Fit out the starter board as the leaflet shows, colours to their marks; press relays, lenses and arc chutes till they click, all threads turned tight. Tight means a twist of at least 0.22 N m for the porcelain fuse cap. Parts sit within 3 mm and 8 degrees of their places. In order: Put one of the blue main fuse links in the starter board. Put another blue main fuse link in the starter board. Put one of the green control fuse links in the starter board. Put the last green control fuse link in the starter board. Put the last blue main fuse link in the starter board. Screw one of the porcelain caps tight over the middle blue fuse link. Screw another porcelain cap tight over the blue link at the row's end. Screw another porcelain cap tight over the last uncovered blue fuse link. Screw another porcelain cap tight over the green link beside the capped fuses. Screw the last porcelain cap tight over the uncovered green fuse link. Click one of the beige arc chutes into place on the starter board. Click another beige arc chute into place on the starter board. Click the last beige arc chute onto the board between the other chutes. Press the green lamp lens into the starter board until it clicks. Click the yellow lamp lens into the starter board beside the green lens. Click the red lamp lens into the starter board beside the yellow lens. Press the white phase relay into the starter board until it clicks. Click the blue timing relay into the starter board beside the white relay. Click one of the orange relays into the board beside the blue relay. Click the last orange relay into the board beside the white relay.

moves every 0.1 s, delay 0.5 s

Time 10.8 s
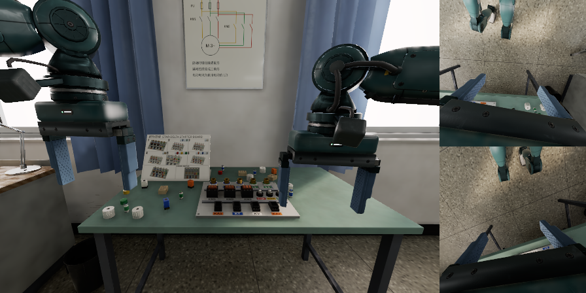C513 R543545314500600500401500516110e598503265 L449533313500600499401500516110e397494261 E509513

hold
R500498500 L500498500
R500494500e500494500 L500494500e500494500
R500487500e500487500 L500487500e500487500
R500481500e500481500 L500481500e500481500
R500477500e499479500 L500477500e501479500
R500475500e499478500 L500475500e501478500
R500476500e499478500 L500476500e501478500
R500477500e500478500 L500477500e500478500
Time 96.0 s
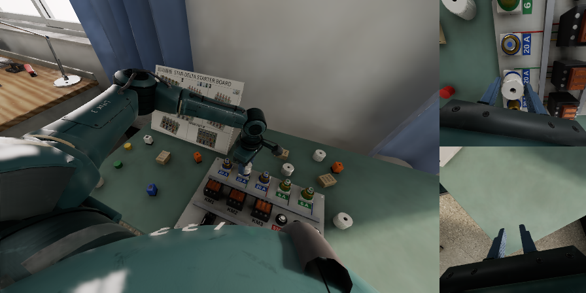C547 R630599243500600500571500570029e619546168 L524629337500600500443500418048e452549336 E525547

L500500500500546500500e500497500
L500500500501558500500
L500500499501560500500e502493501
L500501499501560500500
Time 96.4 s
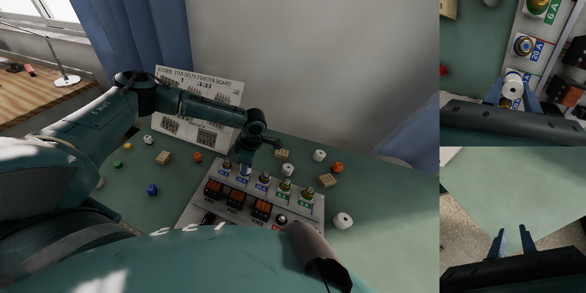C547 R630599243500600500571500570029e619546168 L524629337500600500462500408039e452550335 E525547

L500501499501561500500
L500501499501561500500e500496500
L499501499501560500500
L499501499502560499500
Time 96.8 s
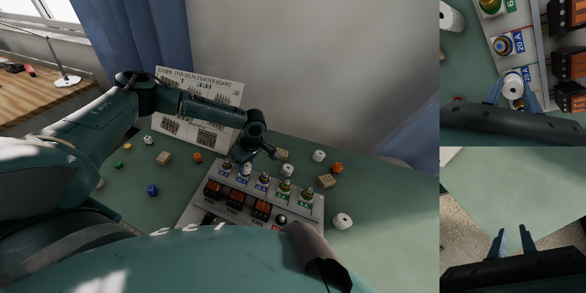C547 R630600243500600500571500570029e619546168 L524630337500600499414500450039e452550335 E525547

L499501499502560499500e499496500
Re500501500 L499501499501560500500
L499501499501561500500
L499501500501561500500e500498500
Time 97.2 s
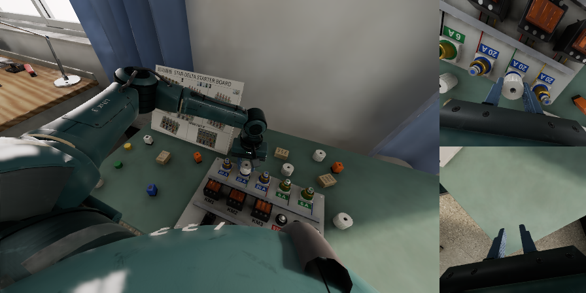C547 R630600243500600500571500570029e619547168 L524629337500600499406500533039e453548336 E525547

Re500498499 L499501500502560500500
L499501500502560500500e500496500
Re500504501 L499501500502561500500
L499501500502560500500e499496500
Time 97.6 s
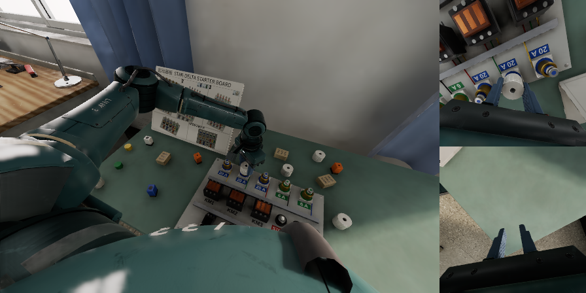C547 R630600243500600500571500570029e619546168 L524630337501600499463501593039e453547336 E525547

L499501500502560499500
L499501501502560499500e499497500
L499501501502561499500
L499501501502561498500e500495501
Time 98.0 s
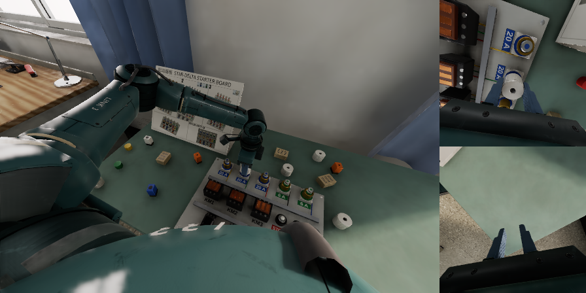C547 R630601243500600500571500570029e619546168 L524630337500600498547501588039e454547336 E525547

Re500504500 L499501501502561498500
L500501501502561498500
L500501501502561498500
L500501501501560498500
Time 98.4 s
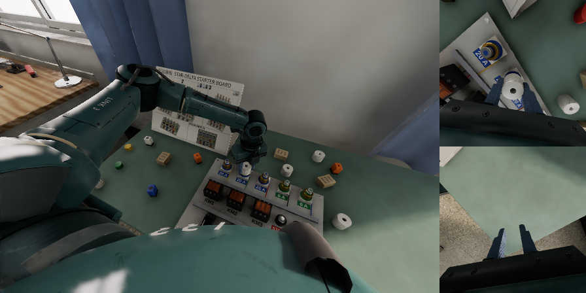C547 R630601243500600500571500570029e619547168 L524631337499600498598501522038e454547336 E525547

L500501500501556498500
L500501500501536498500
L500501500501515499500
hold
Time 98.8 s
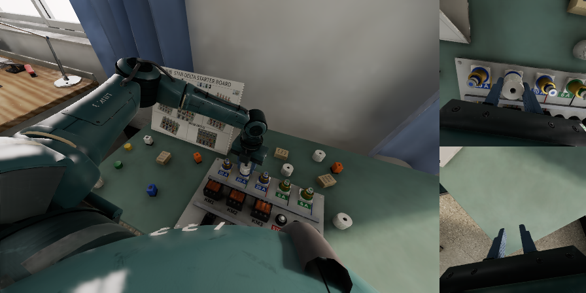C547 R630600243500600500571500570029e619547168 L524630337499600499579500439038e455544336 E525547

hold
L500501500500500499510
hold
hold
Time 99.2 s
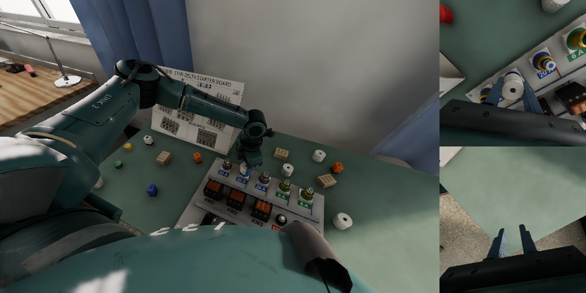C547 R630600243500600500571500570029e619547168 L524630337499600500527500404038e455545336 E525547

hold
L500499500501496499500
L500499500500476500500e500498500
L500500500499454500500
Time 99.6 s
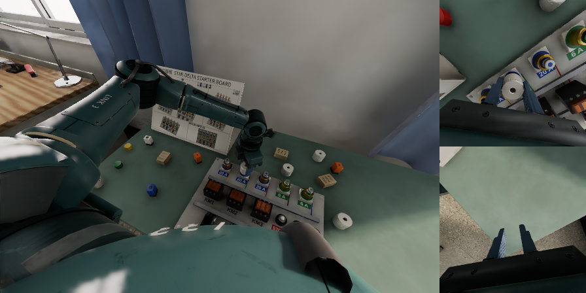C547 R630600243500600500571500570029e619547168 L524630337500600499526499404045e455545336 E525547

L501500500499444500500e501500500
L500501500500441500500
L500500500500441500500
L500500500499440500500e499500500
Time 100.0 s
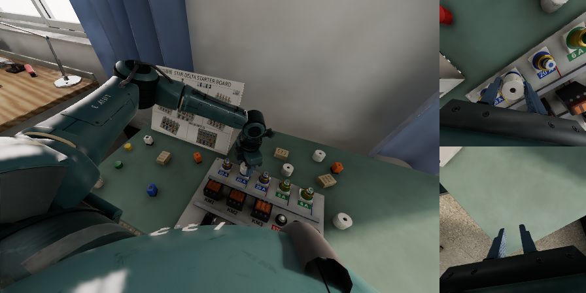C547 R630600243500600500571500570029e619547168 L524630337501600500532500405048e454545336 E525547

L500500500499441499500
L501500500499441500500
L500500500499441500500e500501500
L500500500499441500500
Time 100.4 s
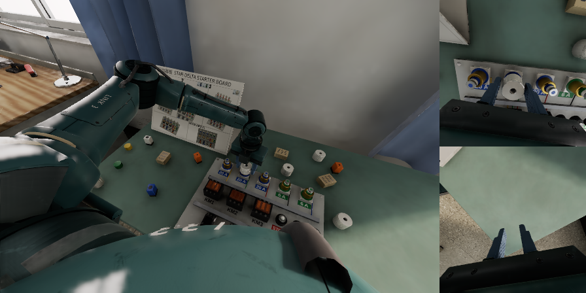C547 R630600243500600500571500570029e619547168 L524630337500600500590500457048e454545336 E525547

L500500500499441500500
L500500500499441500500e500501500
L499500500500440500500
L500500500500440500500
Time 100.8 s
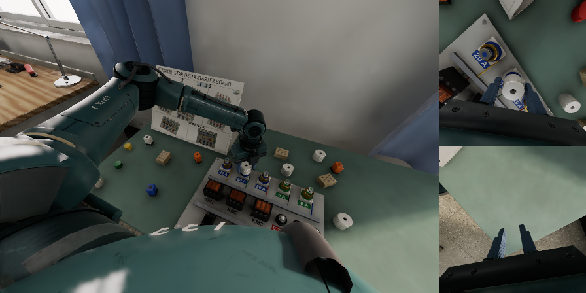C547 R630600243500600500571500570029e619547168 L524630337500600500592500539048e454546336 E525547

L500500500499440500500
L500500500499445500460e500502500
L500500500499464500460
L500500500500486500460
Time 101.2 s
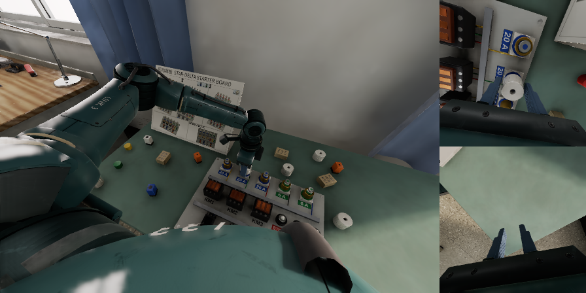C547 R630600243500600500571500570029e619547168 L524630337500600500531500595048e454546336 E525547

L500500500500498500461
L500500500500504500500
L500500500500523500500
L500500500501544500500e500497500
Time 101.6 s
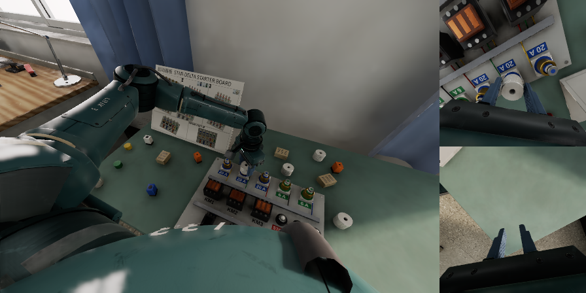C547 R630599243500600500571500570029e619546168 L524630337500600500454500589041e453547336 E525547

L500500500501554500500
L500500500501556500500
L500500500501557500500e501498500
L500500500501557500500
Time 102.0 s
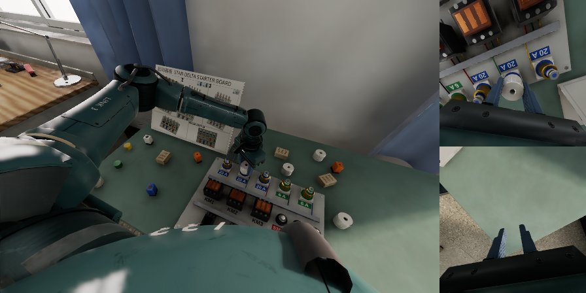C547 R630599243500600500571500570029e619547168 L524630337500600500453500588038e453547336 E525547

L500500500501557499500e500496500
L500500500502558499500
L500500499502557499500
L500500499502557499500e500497501
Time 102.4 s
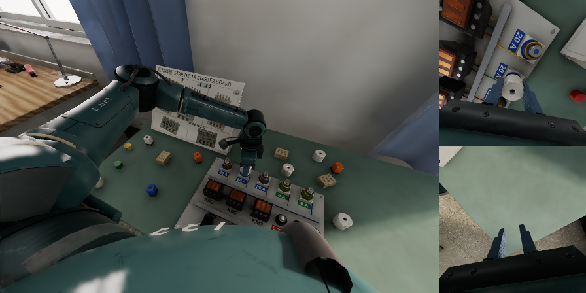C547 R630600243500600500571500570029e619547168 L524630337500600499528501596038e453547336 E525547

Re500504500 L500500499502557499500
L500500499502554499500
L500500499501535498500
L499500499501514498500
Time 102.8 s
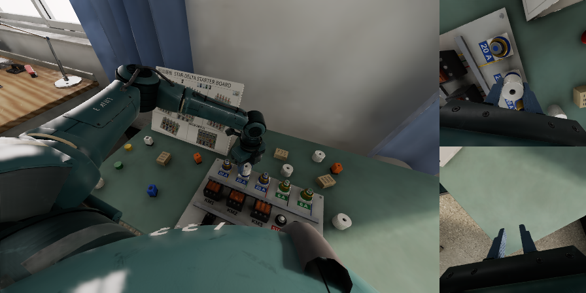C547 R630601243500600500571500570029e619547168 L524631337499600499589501545038e454547336 E525547

hold
hold
L499500499500502499514
hold
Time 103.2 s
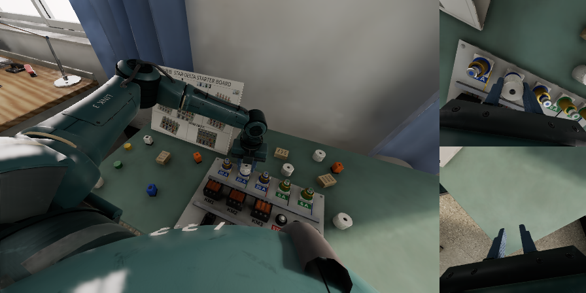C547 R630600243500600500571500570029e619547168 L524630337499600499596501471038e455544336 E525547

hold
hold
hold
hold
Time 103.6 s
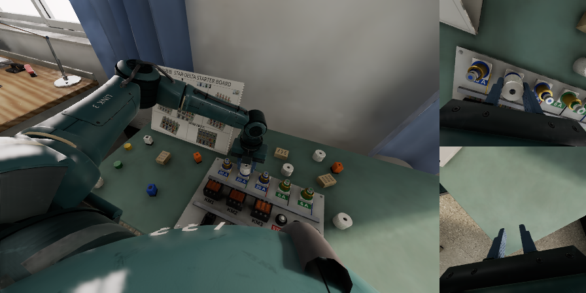C547 R630600243500600500571500570029e619547168 L524630337499600500595501468038e455545336 E525547

L500491500
L498480500500499500500
L489472499500497500500
L477473498500494500510
L460482497500490500500
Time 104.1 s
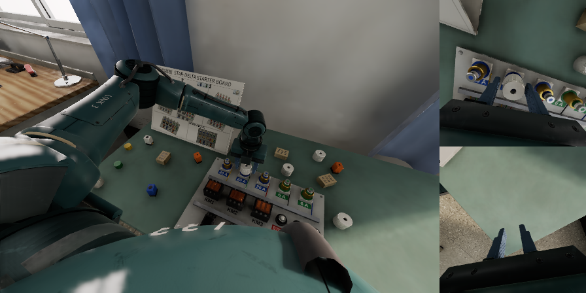C547 R630600243500600500571500570029e619547168 L524630337500600500594500466052e454545336 E525547

L447493496499486500500e448491494
L438500495499483500500e441494488
Re500501500 L437501496500483500500e439497483
L436501495499483500500e436501476
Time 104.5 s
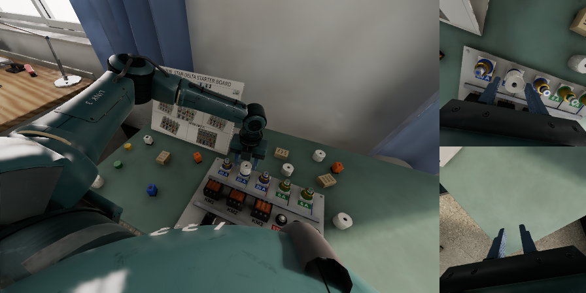C547 R630600243500600500571500570029e619547168 L522623337500600500595500468052e451541336 E525547

Re500495500 L436499496499483500500e438500470
L435502495499483501500e442504465
L436501495500483501500
L436502495500483500500
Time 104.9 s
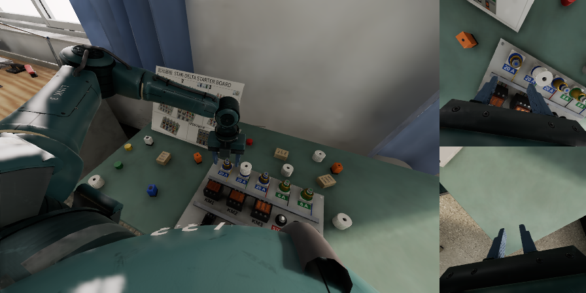C547 R630600243500600500571500570029e619547168 L502619336501600500599499486062e431537334 E525547

L436501496500483500500
L437500496500483500500
L436500496500483501500
L437501496499483501500e472512440
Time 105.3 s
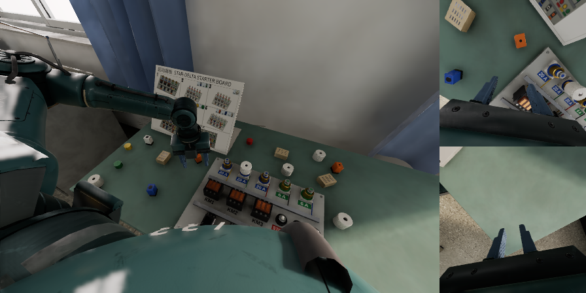C547 R630600243500600500571500570029e619546168 L475619334501600500599499510062e405538322 E525547

L435501496499482500500
L437501496500483500500
L436501496500483501500
L436501497500483501500e495507458
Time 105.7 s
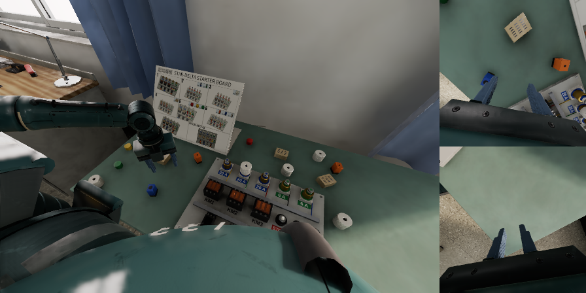C547 R630600243500600500571500570029e619546168 L448619333501600500594499535062e384541299 E525547

L436501497500483500500
L442502497500485500500
L448504497500486500500e500501482
L462511498500489501500e501505491
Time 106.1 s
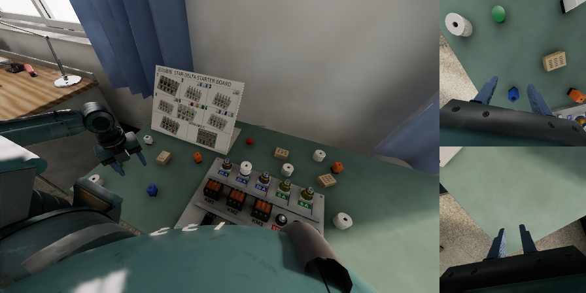C547 R630600243500600500571500570029e619546168 L422619331501600500582499557062e374546275 E525547

L474518499500493501500
L487518500500497501500
L495515500
L500508500500500500500
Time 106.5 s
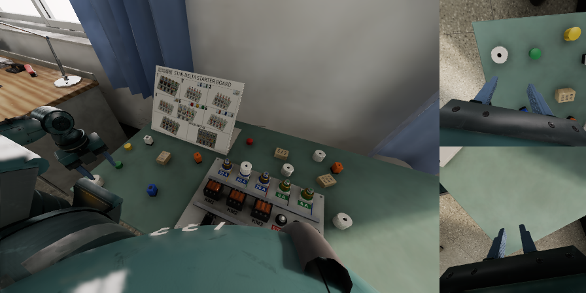C547 R630600243500600500571500570029e619546168 L396619329501600500567499575062e373548259 E525547

hold
hold
hold
hold
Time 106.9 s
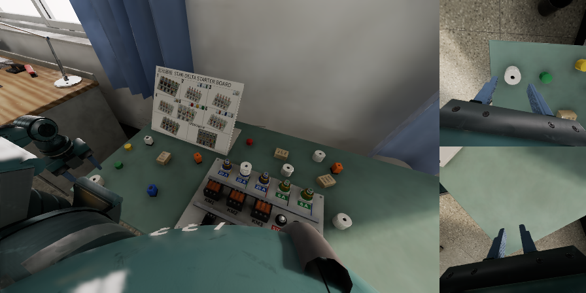C547 R630600243500600500571500570029e619546168 L383626328500600500558500582062e373550257 E525547

L500507500500500500490
L500515500
L500521500
L500521500
L500517500
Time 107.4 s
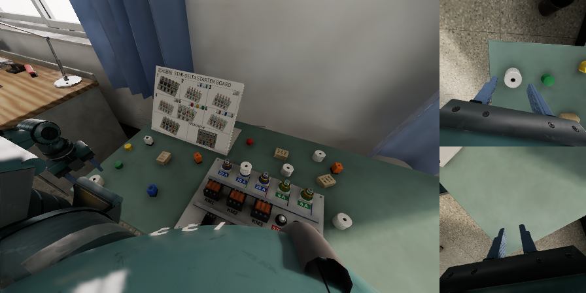C547 R630600243500600500571500570029e619546168 L383628328500600500558500582062e373549258 E525547

L500512500
hold
L500502500
Le500504498
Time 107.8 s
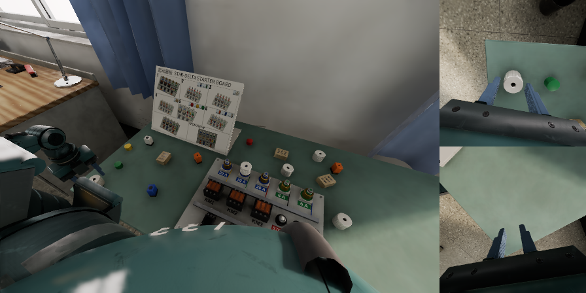C547 R630600243500600500571500570029e619546168 L383634328500600500558500582052e373549260 E525547

L500500500500500500460
L500499500500500500460
L500499500500500500460
L500500500500500500460
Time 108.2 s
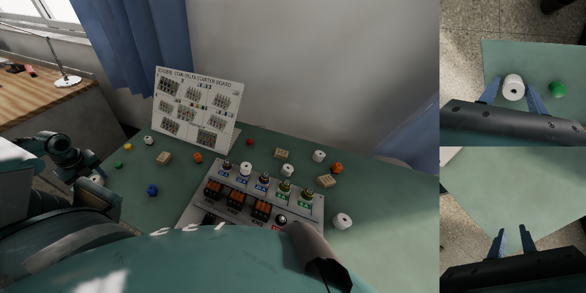C547 R630600243500600500571500570029e619546168 L383638328500600500558500582052e373549262 E525547

L500501500500500500490
L500501500500500500490
L500501500500500500490
hold
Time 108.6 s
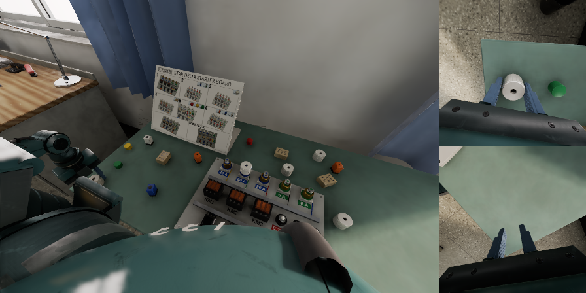C547 R630600243500600500571500570029e619546168 L383638328500600500558500582040e373550262 E525547

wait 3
L500490500
L500479499
L500465499500499500500
L502457500500497500500e500498487
L512460502500490500500e500499492
L524470503499481500500e500501501
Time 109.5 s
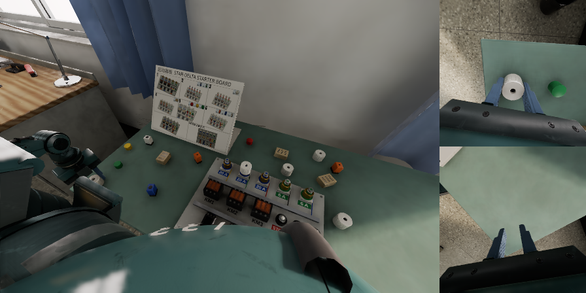C547 R630600243500600500571500570029e619546168 L383637328500600500558500582039e373550262 E525547

L540484505498469499500e500501513
L551493508499459499500e500500522
L556498508499455499500e501499529
L557499507499454499500e503497535
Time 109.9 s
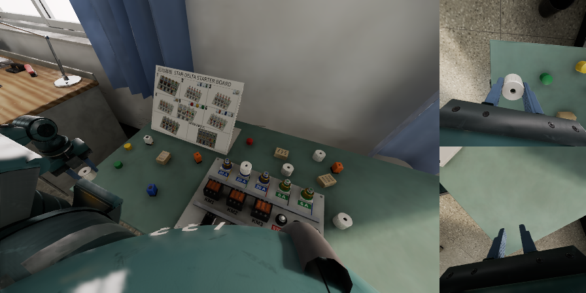C547 R630600243500600500571500570029e619546168 L384622329500600500555499584039e373548257 E525547

L556499507499454499500e505496539
L556499508499454499500e508494544
L556499508499453499500
L558499508499452499500
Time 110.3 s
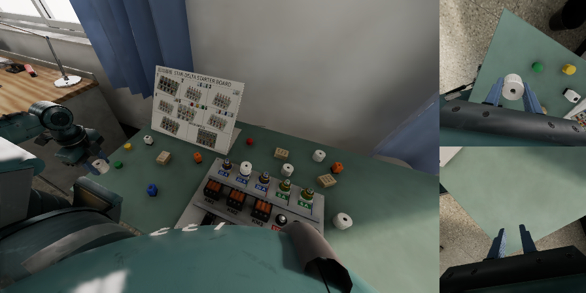C547 R630600243500600500571500570029e619546168 L401617331500600500510500599039e373548261 E525547

L558500507499452499500
L559499508499451499500
L558499508499451499500
L559499509499451499500e541485552
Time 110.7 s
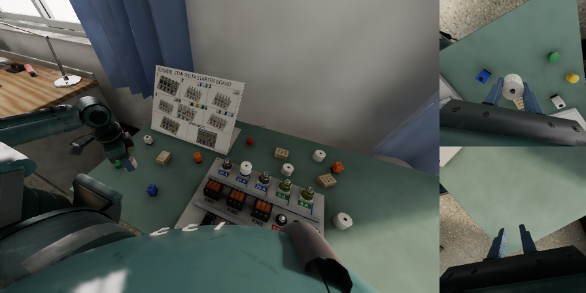C547 R630600243500600500571500570029e619546168 L425616334500600500447500585039e375547277 E525547

L560499509499450499500e547486549
L561498510500449499500e551489544
L563499509500447499500e554495539
L560499509499450499500e553497532
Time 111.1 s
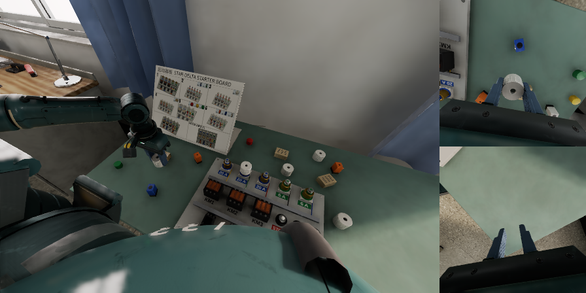C547 R630600243500600500571500570029e619546168 L449616337499600500405500532039e384541300 E525547

L556499509499453499500e553499526
L550499508500459500500e546498519
L542500506500464500500
L533503505500472499500
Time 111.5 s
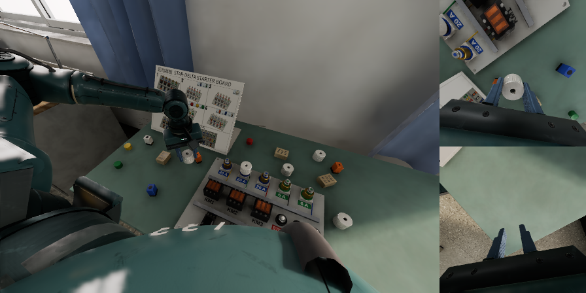C547 R630600243500600500571500570029e619546168 L475616341500600500408500462039e404535321 E525547

L525507504500479499500
L515511503500487500500
L507512502500493500500
L502508501
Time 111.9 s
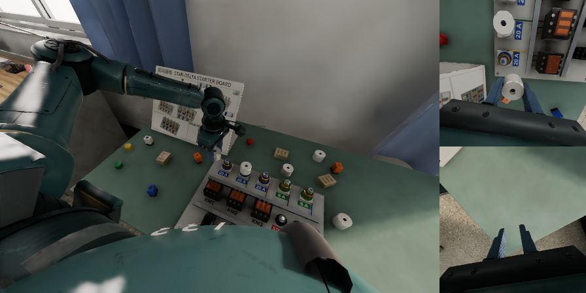C547 R630600243500600500571500570029e619546168 L498617344500600500448499414039e426534332 E525547

hold
hold
hold
hold
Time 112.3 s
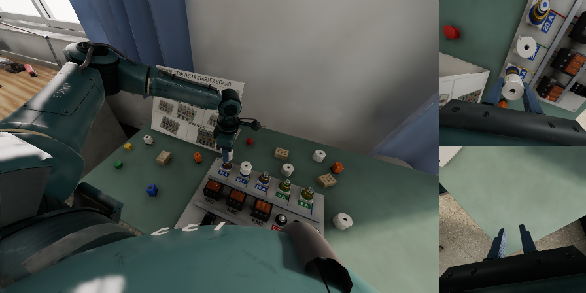C547 R630600243500600500571500570029e619546168 L507620345500600499473499404039e437536335 E525547

hold
L500500500
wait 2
L499507500
L499514500
L499515500
L500512501
L500510500
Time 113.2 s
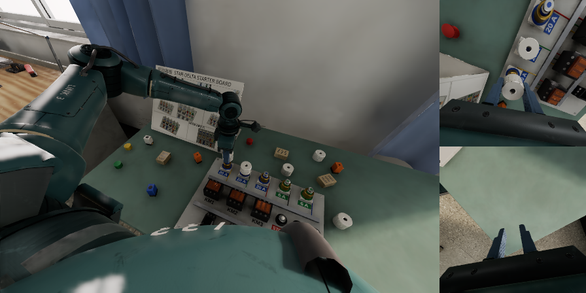C547 R630600243500600500571500570029e619546168 L507621345500600499474500403039e437538335 E525547

L500509500
L500505500
L499503500501500500500
hold
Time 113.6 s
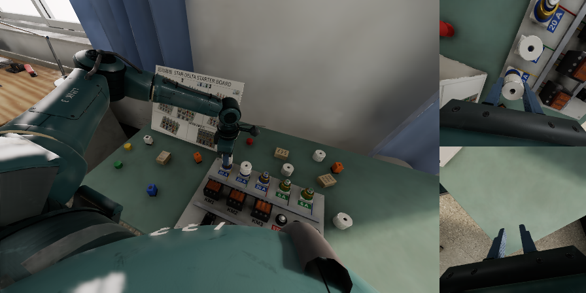C547 R630600243500600500571500570029e619546168 L507626345500600499474499403039e438540335 E525547

hold
L499503500501524500500e502496501
L499503500501548500500
L499503500502560500500
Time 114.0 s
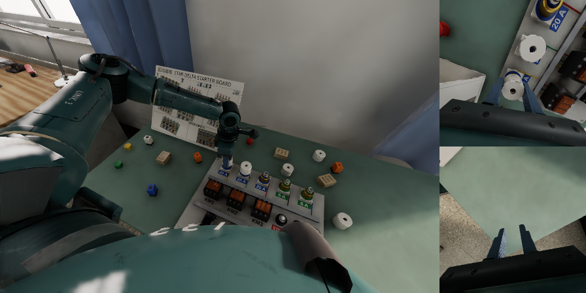C547 R630600243500600500571500570029e619546168 L507628345500600499474499403038e439542335 E525547

L499503500502561500500e500500500
L499503500502561500500
L499503500502561499500e500498501
L499503501502561499500
L499503501502561499500
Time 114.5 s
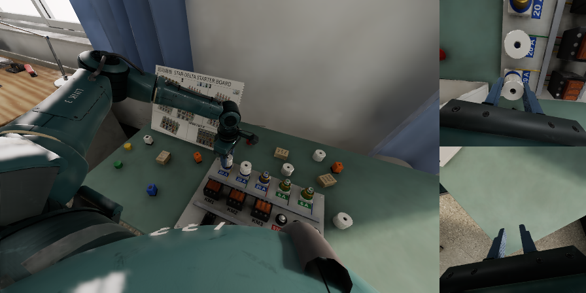C547 R630600243500600500571500570029e619546168 L507628345500600499436499423038e439540336 E525547

L499503501502561498500e498501500
L499503501502561498500
L499503501502562498500e497499500
L499503501501561498500
